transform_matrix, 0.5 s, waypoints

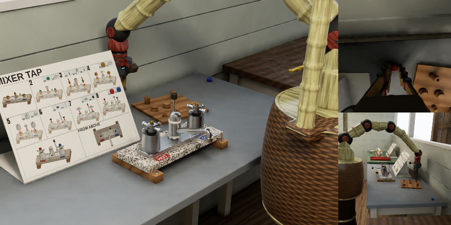R 737 251 25, -1 0 -100, 17 -98 0, 20. Base. Camera -809 1242 810, 72 -57 -40, -60 -80 4
matrix: 0.985 0.175 -0.008 0.737 0.175 -0.985 0.000 0.251 -0.008 -0.001 -1.000 0.025; gripper: 0.020
base: 0.000 0.000 0.000

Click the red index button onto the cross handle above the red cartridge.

matrix: 0.985 0.175 -0.008 0.728 0.175 -0.985 0.000 0.248 -0.008 -0.002 -1.000 0.188; gripper: 0.000
